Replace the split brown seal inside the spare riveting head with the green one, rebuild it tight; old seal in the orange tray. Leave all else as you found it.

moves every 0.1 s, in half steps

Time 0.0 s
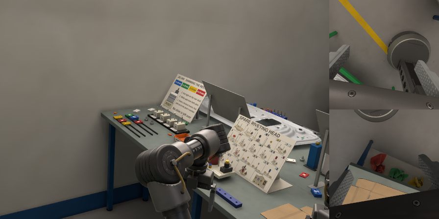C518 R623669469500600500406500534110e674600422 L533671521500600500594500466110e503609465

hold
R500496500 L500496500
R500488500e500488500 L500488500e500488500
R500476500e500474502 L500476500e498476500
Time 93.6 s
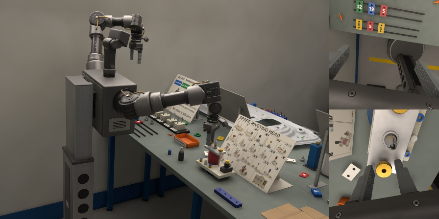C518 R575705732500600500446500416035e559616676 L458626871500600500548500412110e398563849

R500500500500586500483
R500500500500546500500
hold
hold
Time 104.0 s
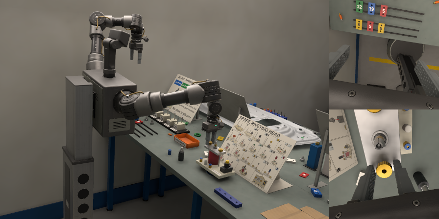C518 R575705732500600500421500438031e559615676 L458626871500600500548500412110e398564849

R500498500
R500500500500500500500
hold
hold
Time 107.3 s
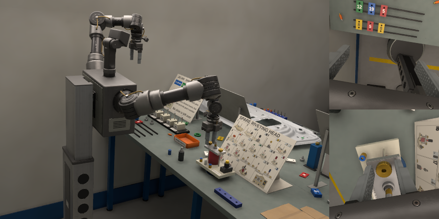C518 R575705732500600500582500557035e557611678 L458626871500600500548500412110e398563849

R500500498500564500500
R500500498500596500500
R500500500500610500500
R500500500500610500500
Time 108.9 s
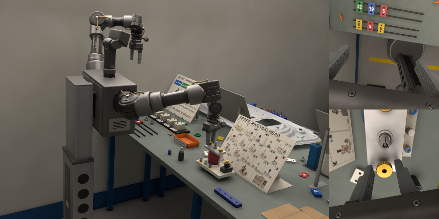C518 R575705732500600500425500434035e559615676 L458626871500600500548500412110e398563849

R500500500498546500500
R500500500500514500500
hold
hold
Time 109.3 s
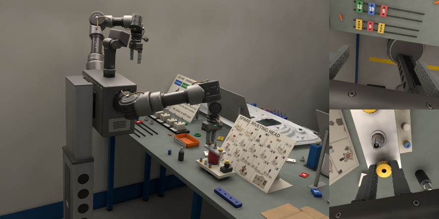C518 R575705732500600500418500443023e559615677 L458626871500600500548500412110e398563849

hold
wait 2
R500500500500456500500
R500498500500412500500
R500498500500390500500
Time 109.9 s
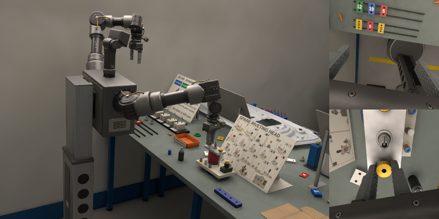C518 R575705732500600500438500422023e559615677 L458626871500600500548500412110e398563849

R500498500500390500500e495480505
R500498500500390500500
R500498500500388500500
R500498500500388500500
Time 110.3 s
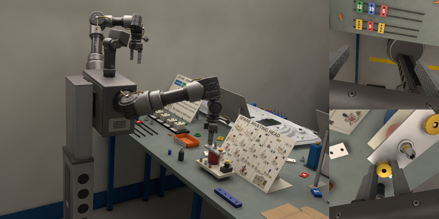C518 R575705732500600500511500401023e558611678 L458626871500600500548500412110e398563849

R500500500500388500500e500500498
R500498500500390500500
R500498500500388500500
R500498500500388500500e500498498
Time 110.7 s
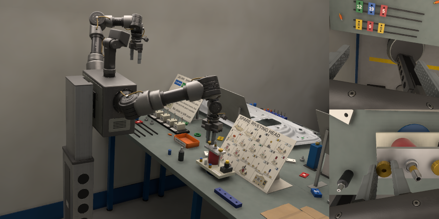C518 R575705732500600499578500437023e557610678 L458626871500600500548500412110e398563849

R500498500500388500500
R500500500500390502500
R500498500500390502500e500502498
R500498500500390500500
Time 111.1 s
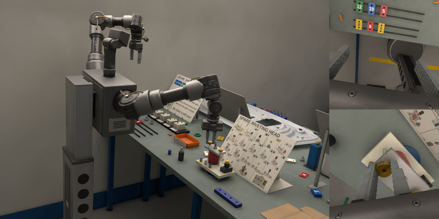C518 R575704732500600500599500512023e557610678 L458626871500600500548500412110e398563849

R500498500500398500500
R500498500500434500500
R498500500500472500500
R498500500
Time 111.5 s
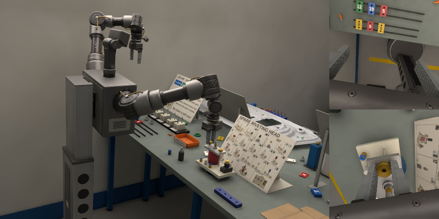C518 R575704732500600500582500557023e557609679 L458626871500600500548500412110e398563849

hold
hold
R500502500
R500504500500500500512
hold
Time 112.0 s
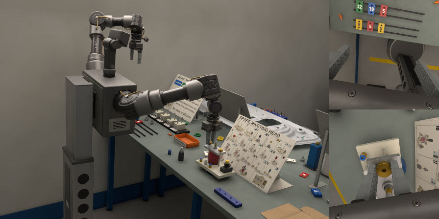C518 R575705732500600500582500557023e557610679 L458626871500600500548500412110e398563849

hold
hold
R500500500500508500500
R500500500500544500500
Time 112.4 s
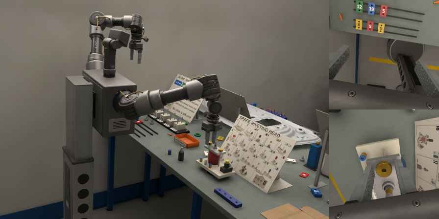C518 R575705732500600500583500556035e557610679 L458626871500600500548500412110e398563849

R500500500500584500500
R500500498500606500500
R500500500500610500500
R500500500500612500500
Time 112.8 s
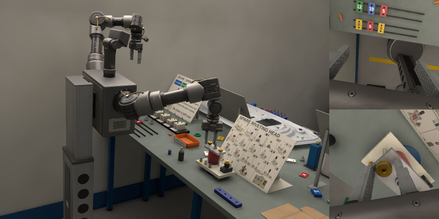C518 R575705732500600500600500492035e558613677 L458626871500600500548500412110e398563849

R500500500500610500500e503512496
R500502500500610500500
R500500500500610498500
R500500498500610498500e498494500
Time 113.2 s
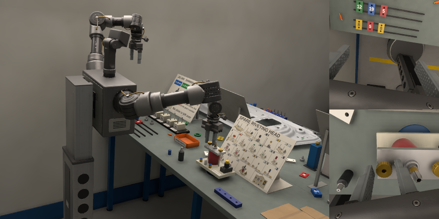C518 R575705732500600500565500424035e559616676 L458626871500600500548500412110e398563849

R500500498500610500500
R500498500500612500500
R500500500500612500500e500500500
R500500500500612500500e498492502
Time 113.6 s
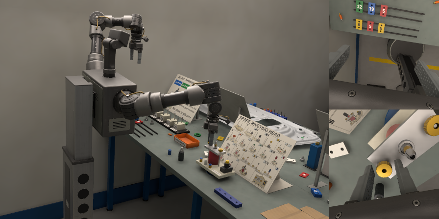C518 R575705732500600500493500400035e559616676 L458626871500600500548500412110e398563849

R500500500500610500500
R498500500500610500500e502506498
R500500500500604500483e498494502
R500500500500566500500
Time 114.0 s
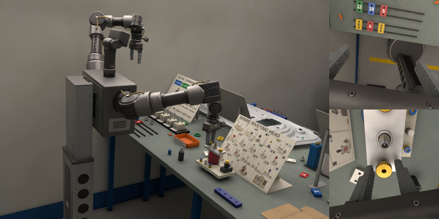C518 R575705732500600500425500434035e559616676 L458626871500600500548500412110e398563849

R500500500500526500500
hold
R500500500
hold
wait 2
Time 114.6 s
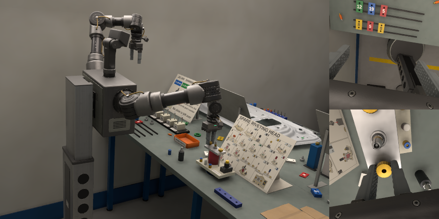C518 R575705732500600500418500443023e559615677 L458626871500600500548500412110e398563849

R500500500500456500500e496488502
R500498500500414500500
R500498500500392500500
R500498500500390500500
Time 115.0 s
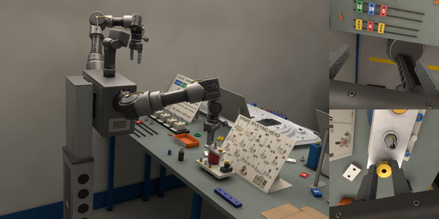C518 R575705732500600500454500411023e558613677 L458626871500600500548500412110e398563849

R500498500500388500500e495482505
R500498500500388500500
R498498500500388500500e498494500
R500498500500390500500
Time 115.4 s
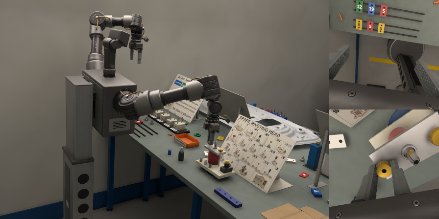C518 R575705732500600500531500405023e557610678 L458626871500600500548500412110e398563849

R500500500500390500500
R500498500500390500500e502504498
R498498500500390500500
R500498500500390500500
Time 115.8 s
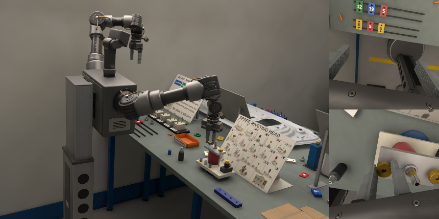C518 R575704732500600500589500454023e557611678 L458626871500600500548500412110e398563849

R500498500500390500500e500502498
R500498500500390500500
R500500498500388502500
R500498500500396502500
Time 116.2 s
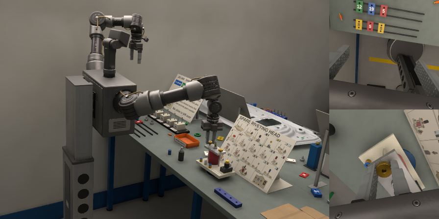C518 R575704732500600500595500531023e557610678 L458626871500600500548500412110e398564849

R500498500500434500500e500500500
R500500500500472500500
hold
R500500500
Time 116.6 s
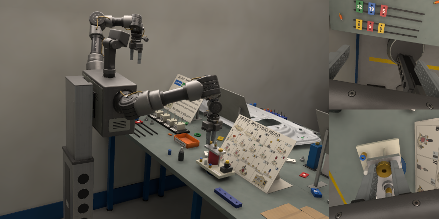C518 R575704732500600500582500558023e557610678 L458626871500600500548500412110e398564849

hold
R498500500
R500502500
R500504498500500500512
hold
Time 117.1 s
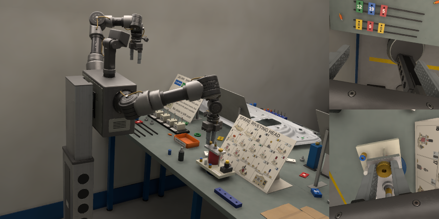C518 R575705732500600500582500557023e557610678 L458626871500600500548500412110e398564849

R500500500
hold
R500500500500524500500
R500500500500566500500
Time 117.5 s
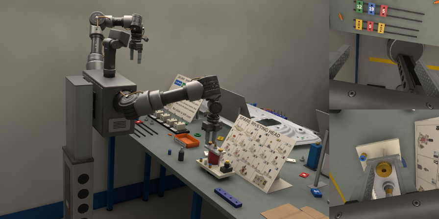C518 R575705732500600500585500553035e557611678 L458626871500600500548500412110e398564849

R500500500500598500500
R500500500500608500500
R500500500500610498500
R500500500500612498500e503510496
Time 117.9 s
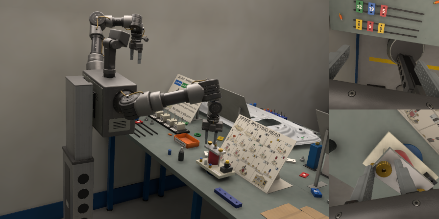C518 R575705732500600500599500483035e559614677 L458626871500600500548500412110e398564849

R498500500500610500500
R500500500500610500500
R500500500500612500500e500500498
R500500500500610500500e498492502
